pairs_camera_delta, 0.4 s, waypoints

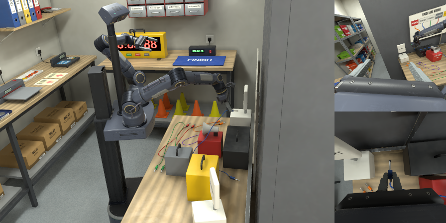R 405 -18 2119, 47 83 30, -25 45 -86, 13. L -105 -488 2429, 94 25 -21, -33 71 -62, 110. Base. Camera 1957, -8 -89 -45

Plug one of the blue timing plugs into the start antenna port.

R: position x=-40 y=+12 z=+145 rotation rx=+0.1 ry=+0.0 rz=-0.2 grip=-13 | L: position x=+0 y=+0 z=+0 rotation rx=+0.0 ry=+0.1 rz=-0.1 | base forward=+0 left=+0 turn_left=+0.0
